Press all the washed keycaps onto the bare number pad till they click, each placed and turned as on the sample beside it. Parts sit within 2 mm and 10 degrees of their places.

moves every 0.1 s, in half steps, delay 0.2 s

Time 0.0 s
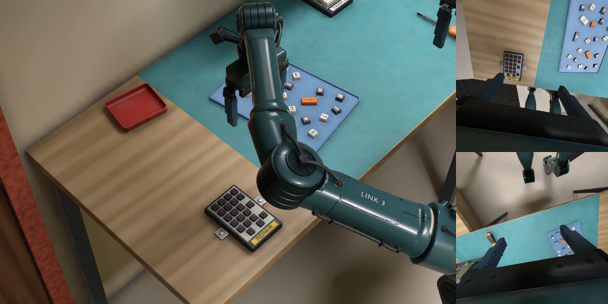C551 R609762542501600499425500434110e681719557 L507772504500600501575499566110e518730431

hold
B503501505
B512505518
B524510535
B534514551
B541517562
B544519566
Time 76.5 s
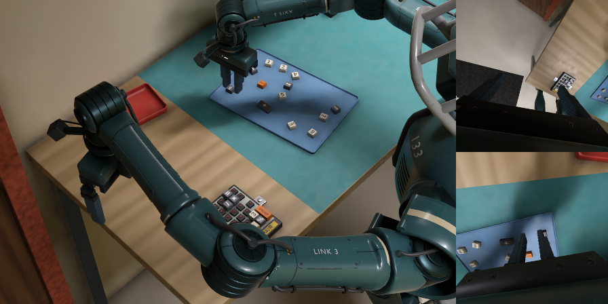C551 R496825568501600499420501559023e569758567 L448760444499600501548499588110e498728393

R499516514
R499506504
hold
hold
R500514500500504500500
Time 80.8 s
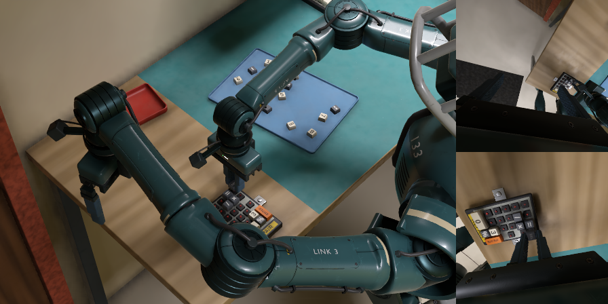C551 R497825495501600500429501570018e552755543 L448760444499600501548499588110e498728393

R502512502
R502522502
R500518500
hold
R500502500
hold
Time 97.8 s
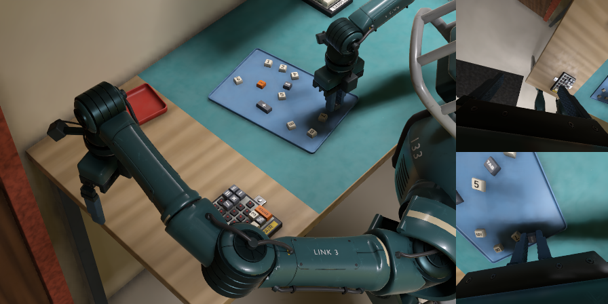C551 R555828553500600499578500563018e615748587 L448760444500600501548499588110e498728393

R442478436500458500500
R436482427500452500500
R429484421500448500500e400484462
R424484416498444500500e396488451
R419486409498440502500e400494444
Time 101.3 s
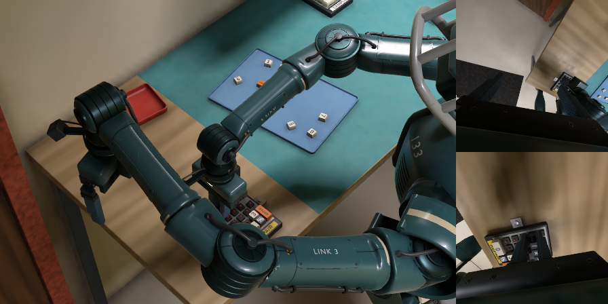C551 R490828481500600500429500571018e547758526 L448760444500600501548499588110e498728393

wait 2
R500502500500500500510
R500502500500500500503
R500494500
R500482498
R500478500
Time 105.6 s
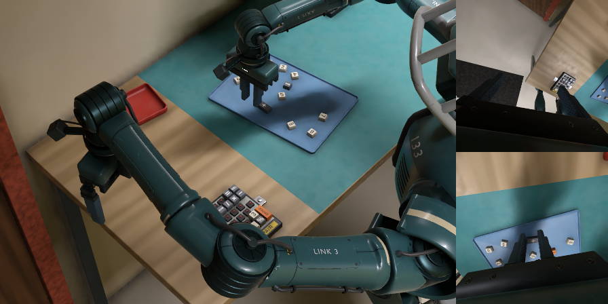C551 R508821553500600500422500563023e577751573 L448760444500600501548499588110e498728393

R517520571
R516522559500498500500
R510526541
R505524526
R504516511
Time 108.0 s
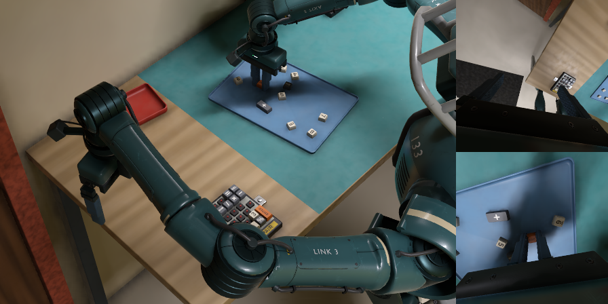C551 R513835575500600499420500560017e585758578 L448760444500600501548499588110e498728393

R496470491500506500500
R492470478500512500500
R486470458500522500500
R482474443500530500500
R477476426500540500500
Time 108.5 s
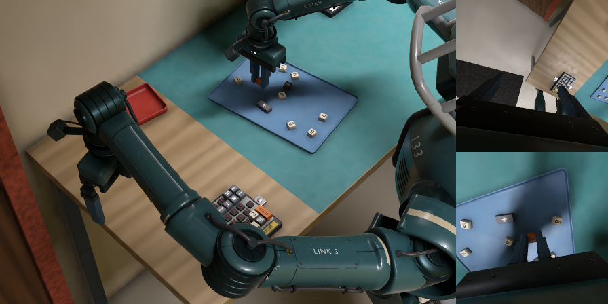C551 R512828572500600499424501565017e585756578 L448760444500600501548499588110e498728393

R472476410500548500500
R469480397500554500500
R467482389500560500500
R464484382500564500500e442482449
R463488379500568500500
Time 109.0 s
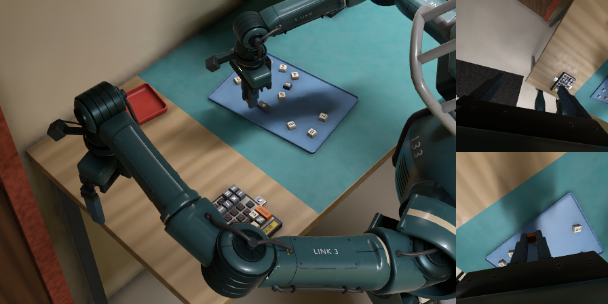C551 R505822549500600500458500591017e576752573 L448760444499600501548499588110e498728393

R463492377500568500500
R463494376498568500500
R463496379498566502500
R465502386500562502500
R469506395500558500500
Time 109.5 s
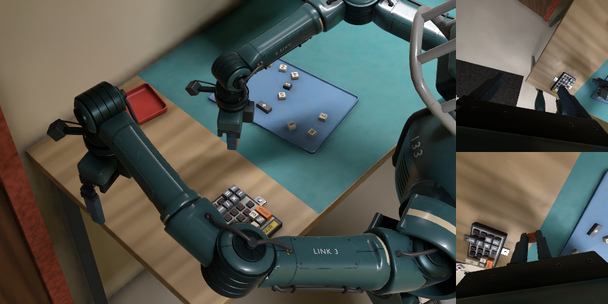C551 R495820516501600500519500598017e560750556 L448760444499600501548499588110e498728393

R473510406500552500500
R476512419500544500500
R481516435500536500500
R485522454500526500500
R492524472500516502500
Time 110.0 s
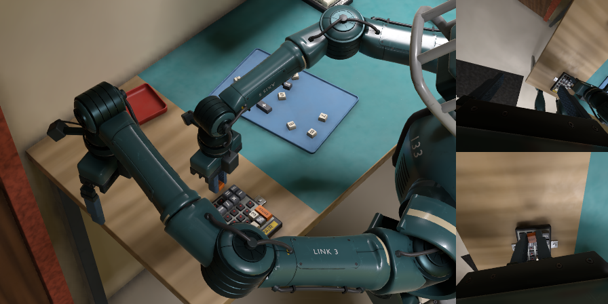C551 R488822490501600500563500578017e549752534 L448760444499600501548499588110e498728393

R494514489500508502500
R498504498
hold
hold
R500512500
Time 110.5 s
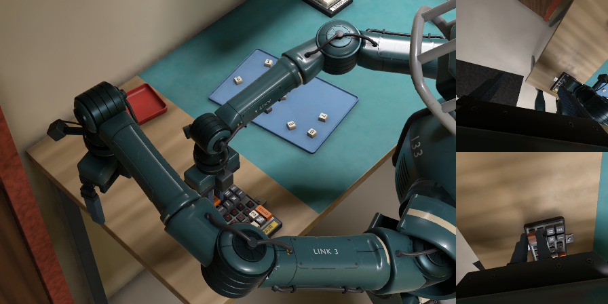C551 R486826485500600500571500571017e547755526 L448760444499600501548499588110e498728393

R500520500
R500518500
hold
R500502500
hold
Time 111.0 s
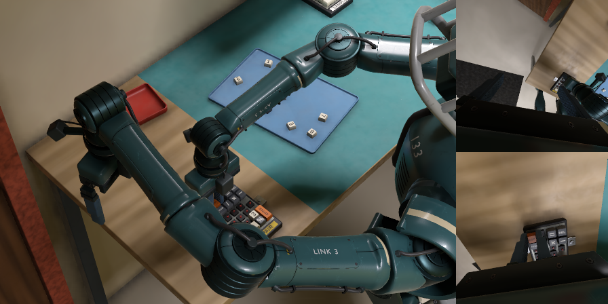C551 R486828485500600500571500571017e547757526 L448760444500600501548499588110e498728393

hold
R500502500500500500510
R500502500500500500503
R500494500
R500482500
R500478500
R502488498
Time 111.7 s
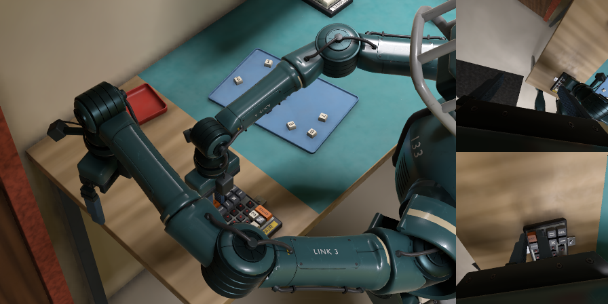C551 R486828485500600500571500571020e547757526 L448760444499600501548499588110e498728393

R503498497
hold
hold
R500500500500500500480
hold
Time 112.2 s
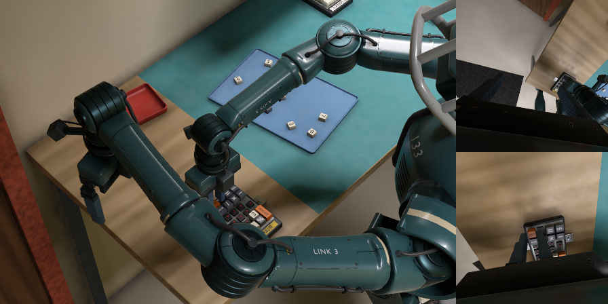C551 R487825485500600500571500571020e547755526 L448760444500600501548499588110e498728393

hold
hold
hold
hold
R500504500
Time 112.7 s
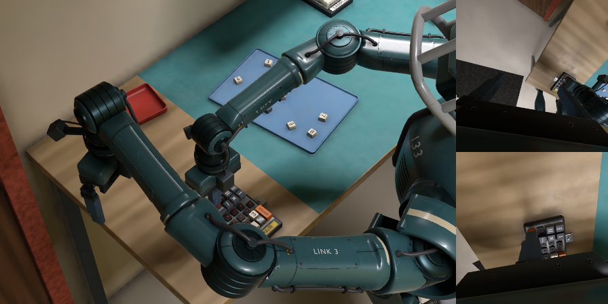C551 R487825485500600500571500571000e547755526 L448760444500600501548499588110e498728393

R500514500
R500520500
R500522500
R500524500
hold
R502526500
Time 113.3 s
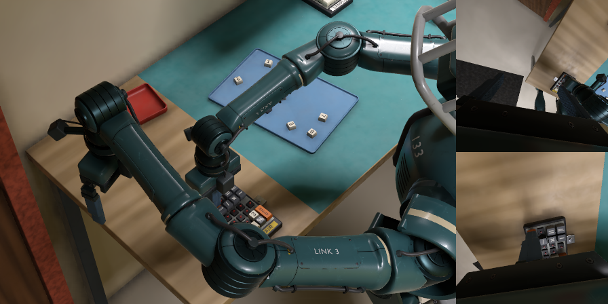C551 R486827485499600500571500571000e547756526 L449759444499600501548499588110e498728393

hold
hold
hold
hold
hold
hold
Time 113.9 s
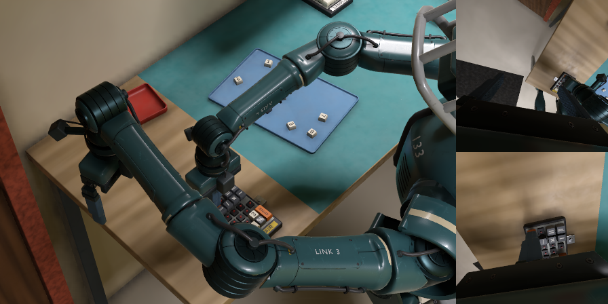C551 R486827485499600500571501571000e547756526 L449760444499600501548499588110e498728393

R502508500
R502490502500500498523
R504476509
R510468521
R516472540
R520478558
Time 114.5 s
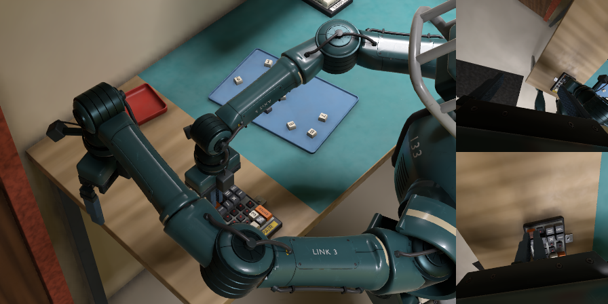C551 R487825485500600500571500571012e547754527 L448760444500600501548499588110e498728393

R527484573
R533486585e535478577
R539492596500498500500e542478581
R539496605
R542502609
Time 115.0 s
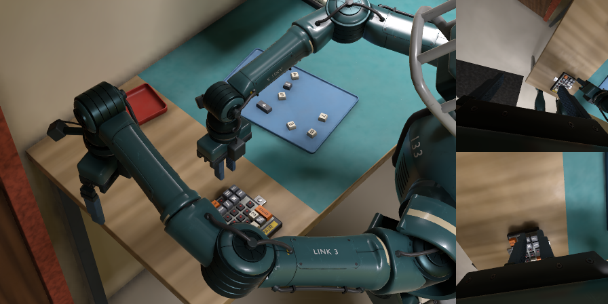C551 R494819504500600500571500571023e556747549 L448760444500600501548499588110e498728393

R544504612
R542508609
R541512605
R540518599
R536520592
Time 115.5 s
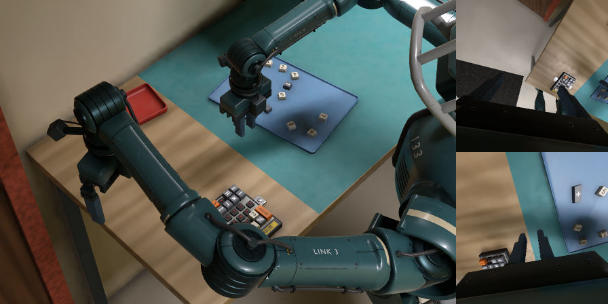C551 R504819531500600500570501571023e569746565 L448760444500600501548499588110e498728393

R530522578500498498500
R525526565
R519530547
R512530529
R505518513
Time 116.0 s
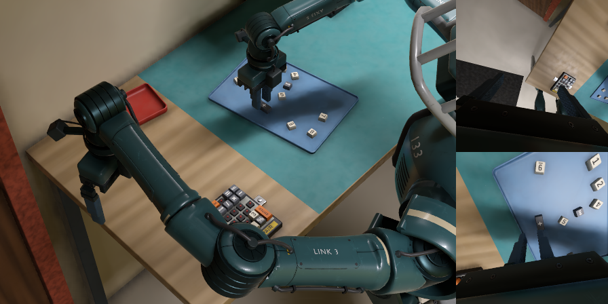C551 R513825554501600499570500572023e582750576 L448760444500600501548499588110e498728393

hold
hold
R500514500e493500496
R498528500
R498528500
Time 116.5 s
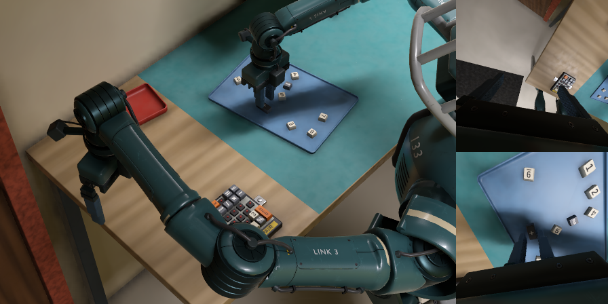C551 R515829558501600499570500572023e584752578 L448760444500600501548499588110e498728393

R500520500
R500510500
R500504500
R500502500
R500502500500500500489
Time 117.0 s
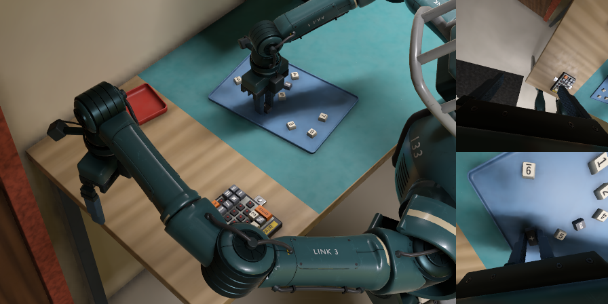C551 R515835558501600499570500572023e582754577 L448760444500600501548499588110e498728393

hold
hold
hold
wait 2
R500490500
R500478498
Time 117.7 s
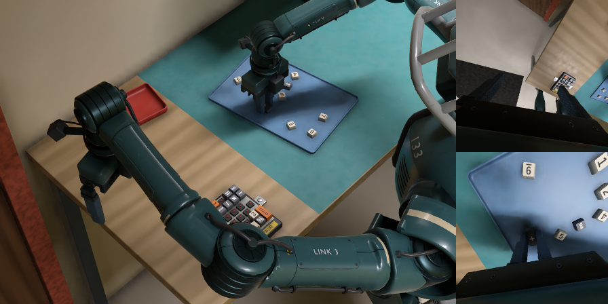C551 R515835558501600500570500572017e582754577 L448760444499600501548499588110e498728393

R499466487
R497464475
R494466454
R490468432
R486472411
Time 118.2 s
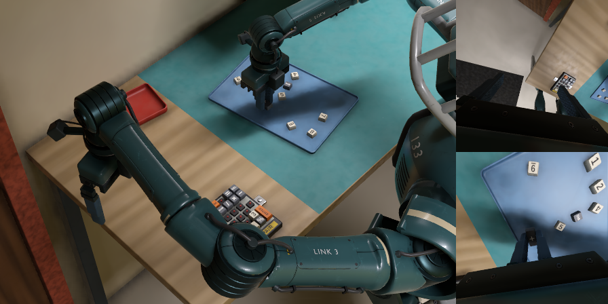C551 R515828554501600500570500572017e583751577 L448760444500600501548499588110e498728393

R485476399
R483480388
R482484382500502500500e442486447
R483488378e441488440
R485494380e442492434
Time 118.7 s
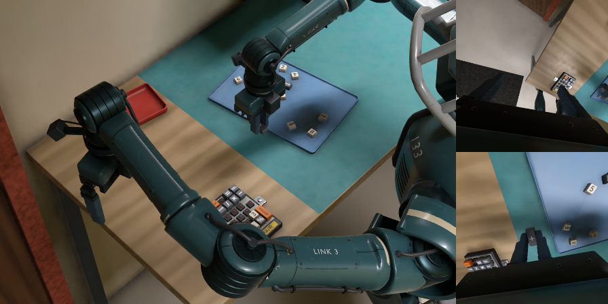C551 R511821528501600500570500572017e573747569 L448760444499600501548499588110e498728393

R484500384
R484504392
R487510407
R490516422
R493524445
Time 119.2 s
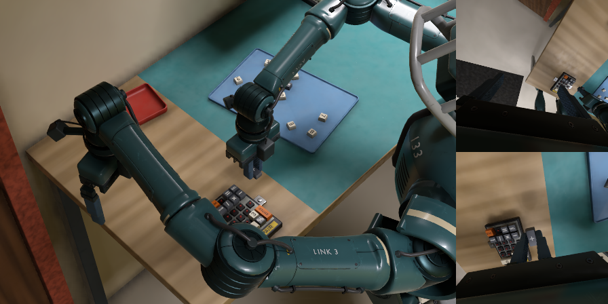C551 R507820497501600500570499571017e557745551 L448760444500600501548499588110e498728393

R495528466
R497518483
R499506496
R500500500500502500500
hold
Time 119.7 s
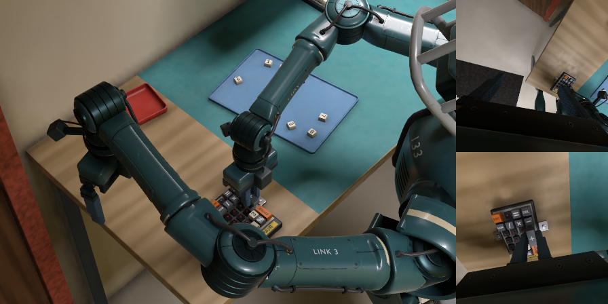C551 R505826486501600500570499571017e552749541 L448760444500600501548499588110e498728393

hold
R500510500
R500520500
R500518500
hold
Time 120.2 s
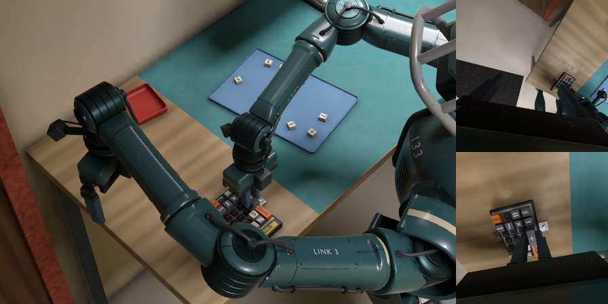C551 R505827486501600500571499570017e552750541 L448760444499600501548499588110e498728393

hold
hold
R500502502500500500510
R500502502500500500503
R500494500
R500482500
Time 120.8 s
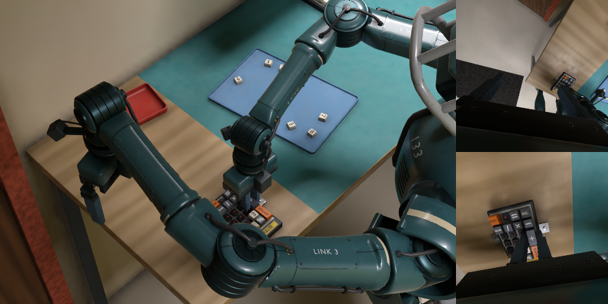C551 R506829486501600500571499570023e552751541 L448760444499600501548499588110e498728393

R500478500
hold
R500496500
R500498500500500500480
hold
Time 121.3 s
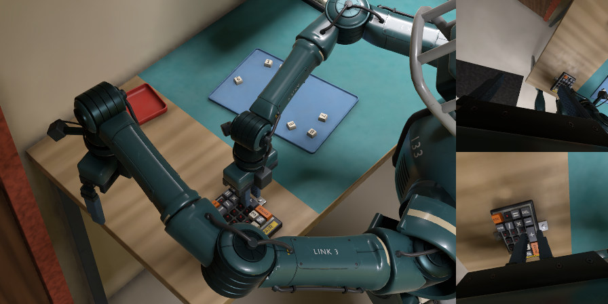C551 R506826486501600500571499570020e552749541 L448760444500600501548499588110e498728393

hold
hold
R500502500
R500510500
R500518500
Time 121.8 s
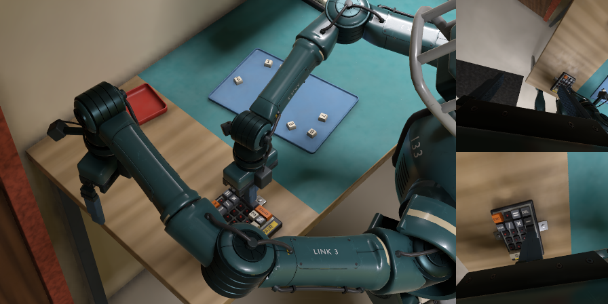C551 R506825486501600500571499570000e552749541 L448760444500600501548499588110e498728393

R500522500
R500524500
R500526500
hold
hold
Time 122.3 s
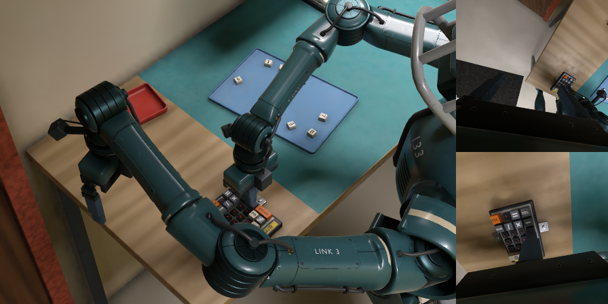C551 R506827486500600500571500570000e552750541 L449759444499600501548499588110e498728393

R500506500
R500490502500500500523
R502478509500498500500
R508470520
R512474539500496500500
R514480558500494500500
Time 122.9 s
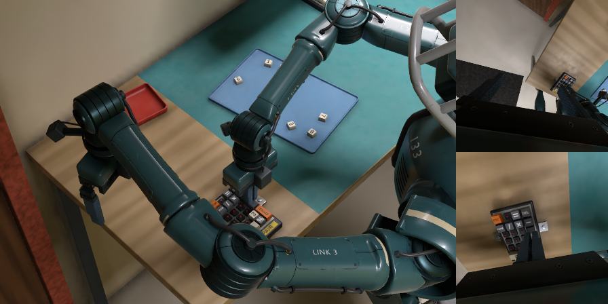C551 R506824488501600500570499571013e553748543 L448760444500600501548499588110e498728393

R519484576500494500500
R524486587500492500500
R528490598500490500500
R530494609500490500500
R531498615500490498500
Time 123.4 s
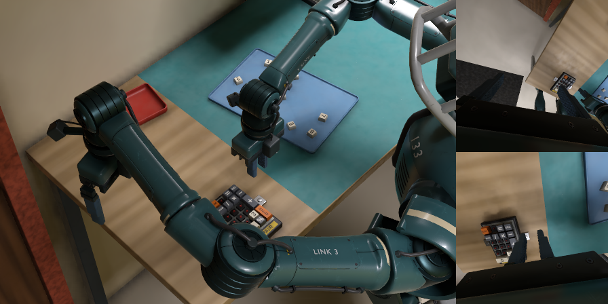C551 R510819504500600500567500574023e561745556 L448760444500600501548499588110e498728393

R532502617500488498500e571496562
R534504620500488500500
R535508622500490500500
R534512618500490498500
R531514611500490498500
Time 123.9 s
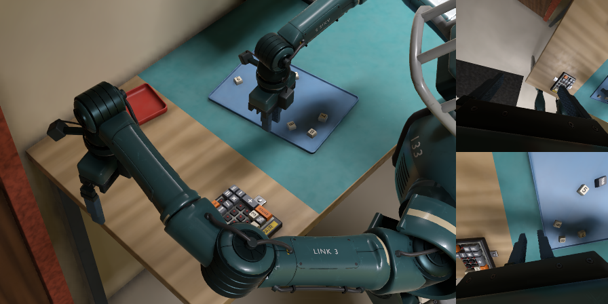C551 R518819534500600499559500581023e579744574 L448760444500600501548499588110e498728393

R530516600502490500500
R525518591502490500500
R522520578500492500500
R519524565500494500500
R513526546
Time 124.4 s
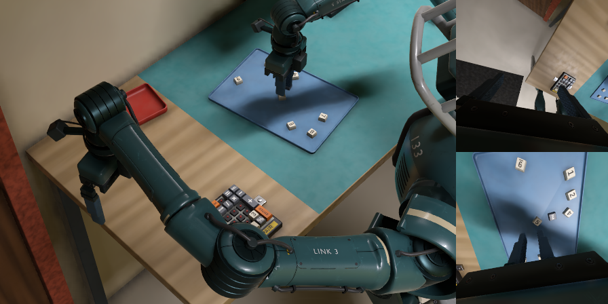C551 R527823563500600499551500586023e596748583 L448760444500600501548499588110e498728393

R506526528e504502501
R503516515e498500500
R501504504500498500500
R500500500
hold
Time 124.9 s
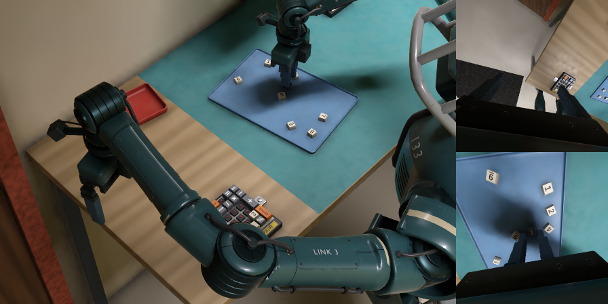C551 R530829574501600499548500588023e600751585 L448760444500600501548499588110e498728393

R498502500
R500514500
R500528500
R500528500
R500520500
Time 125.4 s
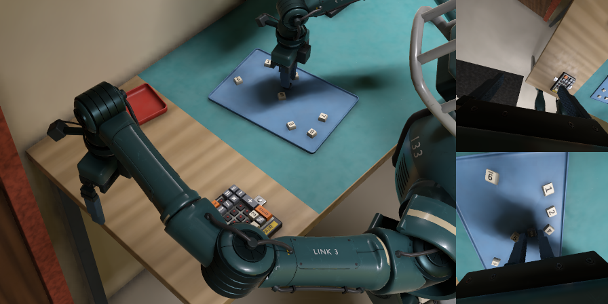C551 R530832574500600499547501588023e599752585 L448760444499600501548499588110e498728393

R500510498
R500506498
hold
hold
R500502500500500500489
hold
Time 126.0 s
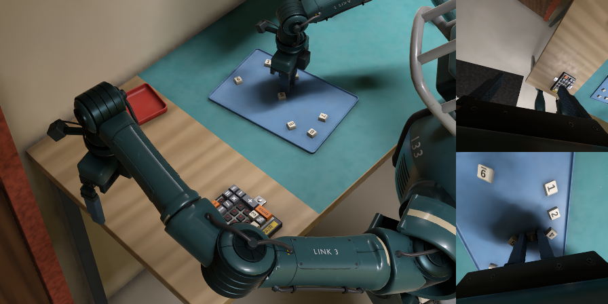C551 R530835574500600499547501588023e599753585 L448760444499600501548499588110e498728393

hold
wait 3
R500490500
R500478498500498500500
R496470491500496500500
R490470479500492500500
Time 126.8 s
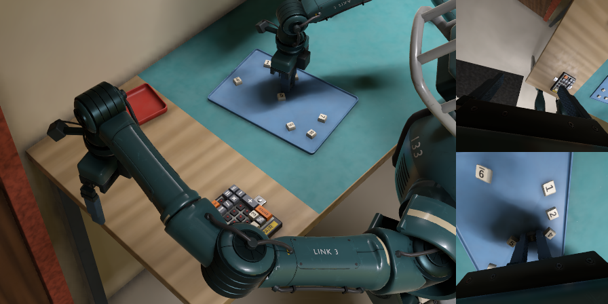C551 R530833574500600499547500588018e599753585 L448760444500600501548499588110e498728393

R482470461500484500500
R473474445500476500500
R467476427500470500500
R461478416500464500500
R454478402500458500500e434482465
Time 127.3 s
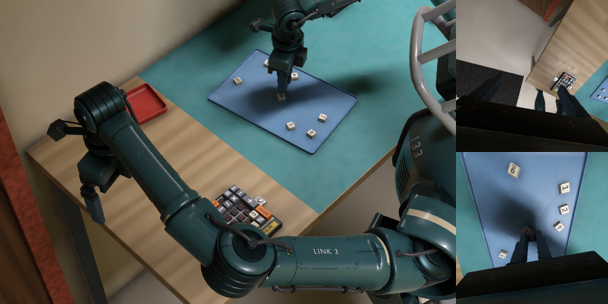C551 R525826565500600500534500594018e593750582 L448760444499600501548499588110e498728393

R451482393500456500500
R449486387500454500500
R447488384498450500500
R446490382498450500500
R446494382500450502500
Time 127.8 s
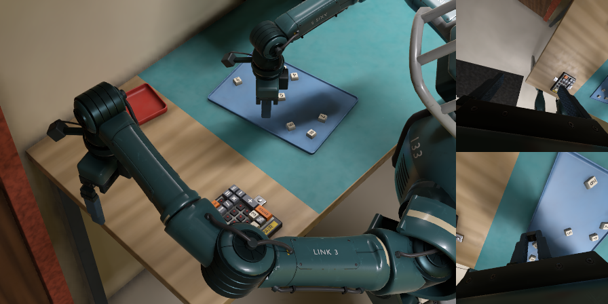C551 R514821540501600500498500600018e578747573 L448760444500600501548499588110e498728393

R449498387500452502500
R450502391500454500500
R454506398500458500500
R458508409500462502500
R465512425500468502500
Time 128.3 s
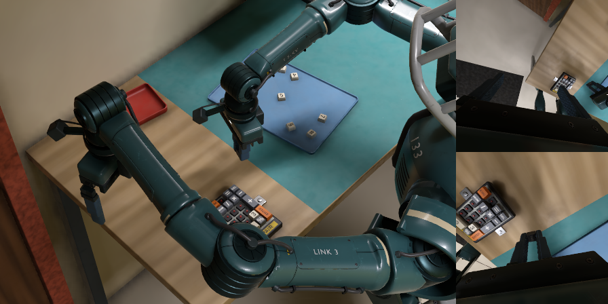C551 R500820509501600500454501589018e558750553 L448760444499600501548499588110e498728393

R472516439500474502500
R479520457500482502500
R487522473500488500500
R494516489
hold
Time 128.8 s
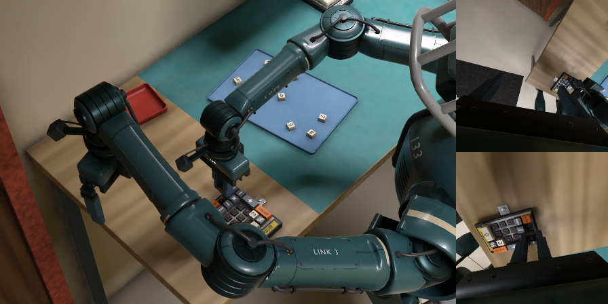C551 R491823490500600500431500573018e549754535 L448760444499600501548499588110e498728393

R500500500
hold
R500500500
R500504500
R500508500
R500508500
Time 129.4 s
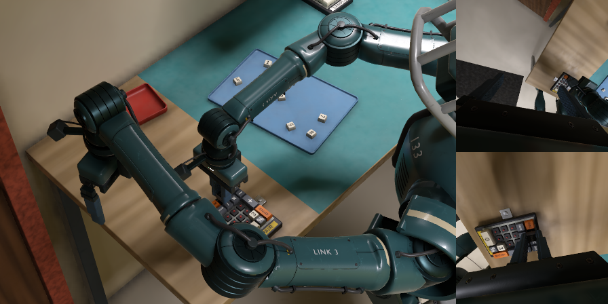C551 R490825488501600500429500571018e548756533 L448760444500600501548499588110e498728393

R500504500
R500502500
hold
hold
R500500500500500500510
R500500500500500500503
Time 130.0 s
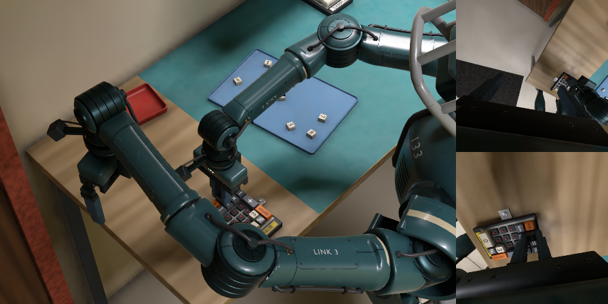C551 R490827488501600500429500571018e548757532 L448760444500600501548499588110e498728393

hold
hold
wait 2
R500494500
R498488500500500500479
hold
